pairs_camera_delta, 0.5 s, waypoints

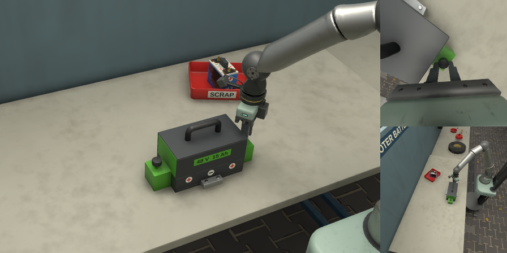R 155 21 1577, -6 78 63, 39 -56 73, 24. Camera 1918, 6 -78 -63

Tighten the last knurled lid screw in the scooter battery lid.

position x=-1 y=-3 z=+4 rotation rx=+3.0 ry=-38.4 rz=-30.8 grip=+15
